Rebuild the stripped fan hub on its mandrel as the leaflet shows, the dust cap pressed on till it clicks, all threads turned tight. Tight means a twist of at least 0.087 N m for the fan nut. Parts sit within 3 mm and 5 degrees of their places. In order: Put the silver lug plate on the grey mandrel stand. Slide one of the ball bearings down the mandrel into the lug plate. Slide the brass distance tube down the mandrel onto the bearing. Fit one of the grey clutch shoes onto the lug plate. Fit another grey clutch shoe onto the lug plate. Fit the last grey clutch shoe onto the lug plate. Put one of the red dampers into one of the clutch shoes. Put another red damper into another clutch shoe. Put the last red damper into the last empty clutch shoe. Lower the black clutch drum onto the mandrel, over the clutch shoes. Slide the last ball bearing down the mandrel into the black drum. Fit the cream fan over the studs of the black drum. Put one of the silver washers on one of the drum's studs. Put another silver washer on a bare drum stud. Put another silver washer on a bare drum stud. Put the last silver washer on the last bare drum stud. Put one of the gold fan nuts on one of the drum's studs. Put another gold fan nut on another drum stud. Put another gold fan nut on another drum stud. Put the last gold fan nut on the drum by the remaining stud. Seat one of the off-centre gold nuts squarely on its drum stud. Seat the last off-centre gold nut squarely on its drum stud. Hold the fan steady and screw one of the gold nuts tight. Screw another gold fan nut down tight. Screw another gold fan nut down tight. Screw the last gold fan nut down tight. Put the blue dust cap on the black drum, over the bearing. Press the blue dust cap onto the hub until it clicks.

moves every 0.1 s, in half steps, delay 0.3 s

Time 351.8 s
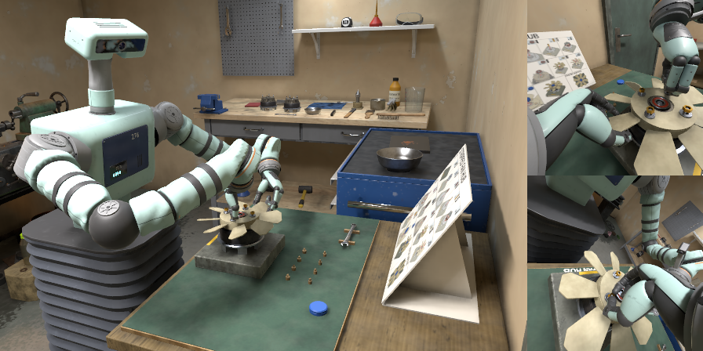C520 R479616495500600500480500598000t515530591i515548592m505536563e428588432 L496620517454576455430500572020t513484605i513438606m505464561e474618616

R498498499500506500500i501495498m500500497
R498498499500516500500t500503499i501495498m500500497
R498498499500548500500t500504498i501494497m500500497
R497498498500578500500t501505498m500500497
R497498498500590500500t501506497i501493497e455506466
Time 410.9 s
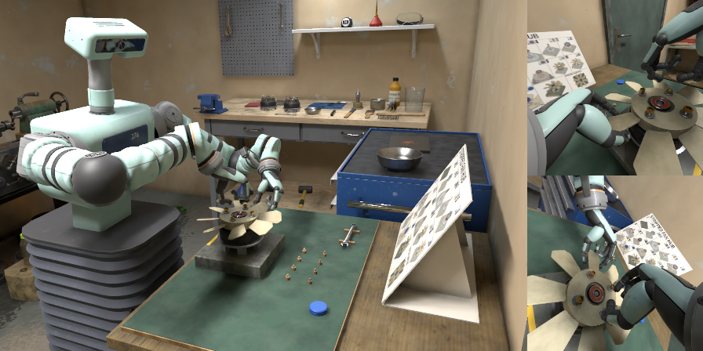C520 R480609500499600500599501516009t514524590i515555592m505536562e427564427 L496620517454576455430500572018t513482604i512439605m505464558e474617616

R504494512500462500500
R503494514500464500500
R503494514500464500500
R503494514500462500500
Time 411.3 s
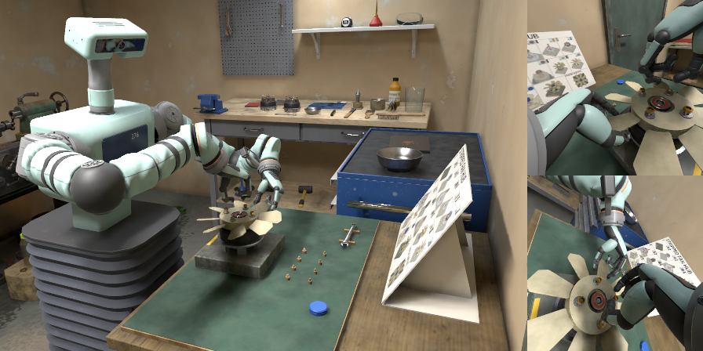C520 R482608503500600500590500544009t514524590i515555592m505536562e426568427 L496620517454576455430500572018t513482604i512439605m505464558e474617616

R503494514500462500500
R502494513500462500500
R503494514500462500500e514522516
R503496514500464500500
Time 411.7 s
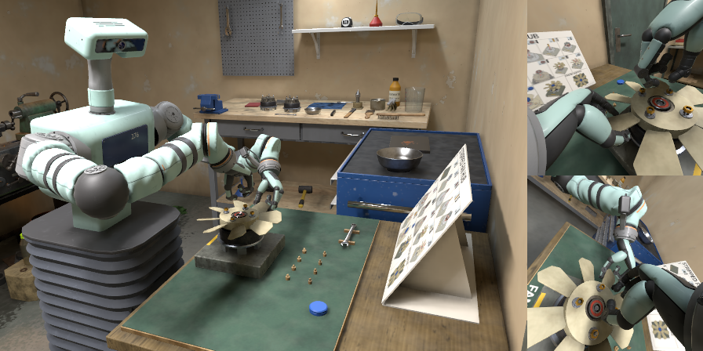C520 R483607506500600500573500568009t514524590i515555592m505536562e427570428 L496620517454576455430500572018t513482604i512439605m505464558e474617616

R503498514500464500500
R503500514500462500500
R503504514500462500500
R503512511500470500500
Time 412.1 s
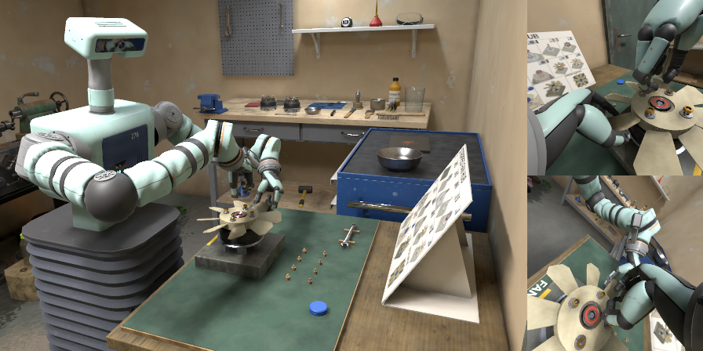C520 R484607509500600500551501586009t514524590i515555592m505536562e430574431 L496620517454576455430500572018t513482604i512439605m505464558e474617616

R500520507500476500500
R500516504501486498500
R499506502
hold
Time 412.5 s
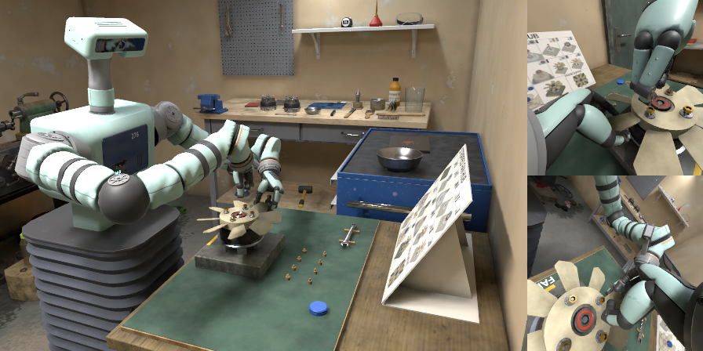C520 R485609511499600500526500597009t514524590i515555592m505536562e434577435 L496620517454576455430500572018t513482604i512439605m505464558e474617616

R496498500
hold
hold
R497508501500498500500t500501500i500499499
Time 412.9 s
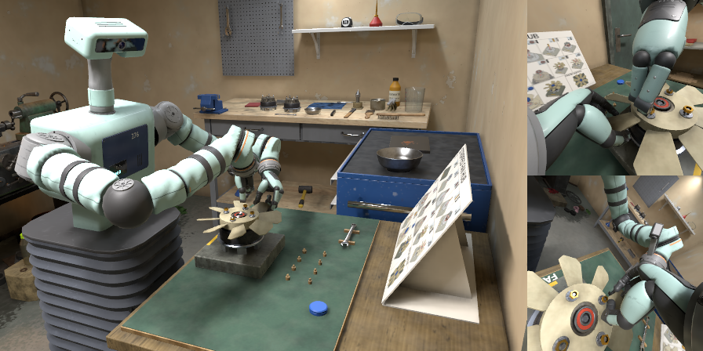C520 R486611512500600500520500598009t514524590i515555592m505536562e434579437 L496620517454576455430500572018t513482604i512439605m505464558e474617616

R497518501498496499500
R497516501498496499500
R497508501500498500500i500499500
R497504501
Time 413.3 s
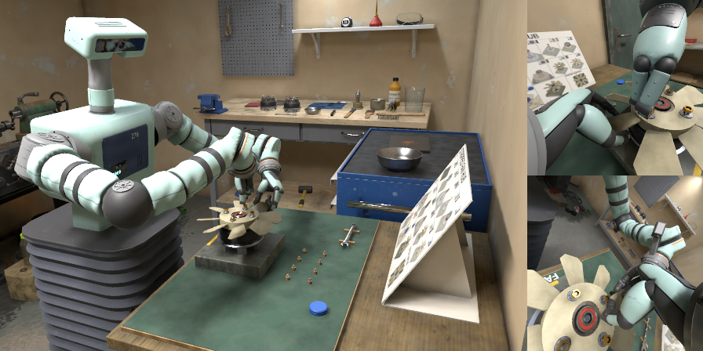C520 R486613512500600500519500598008t514525590i515555592m505536562e434580437 L496620517454576455430500572018t513482604i512439605m505464558e474617616

hold
hold
hold
Rt500504500i500495500
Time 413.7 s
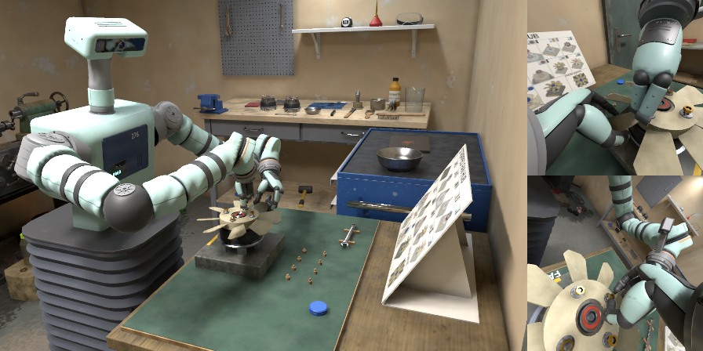C520 R486615512500600500517500599007t514525590i515554591m505536562e434582437 L496620517454576455430500572018t513482604i512439605m505464558e474617616

hold
Ri500495500
Ri500495500
Rt500502500i500495500
Rt500502500i500499500
Rt500499500i500498499
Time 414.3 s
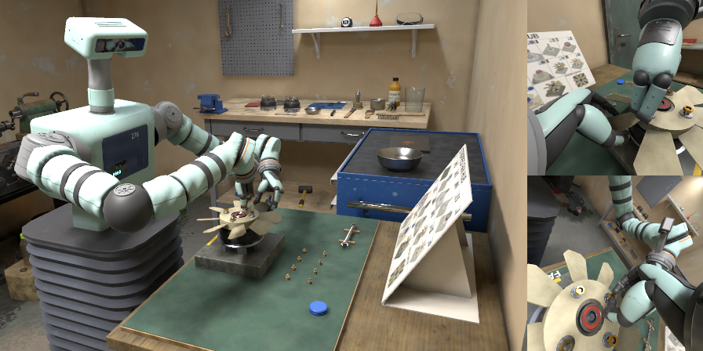C520 R486615512500600500517500598002t514529590i515549592m505536562e434582437 L496620517454576455430500572018t513482604i512439605m505464558e474617616

R498500499t501502498i501496497m500500499
Rt501504497i501494496m500500497
Rt501502499i501496498
R497498498500504500500t501503499i501495498m500500497
R497498498500508500500t501504498m500500497
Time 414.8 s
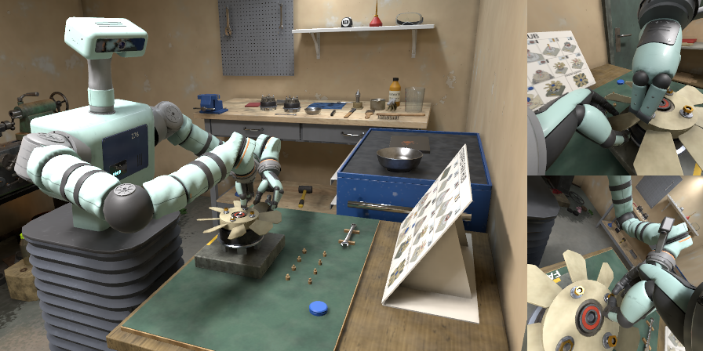C520 R486616512500600500517500598000t515529590i515548592m505536562e434582437 L496620517454576455430500572018t513482604i512439605m505464558e474617616

R497498498500528500500i501494497
R497498498500560500500t501505498m500500497
R497498498500580500500
R497498498501586498500m500500497e492476486
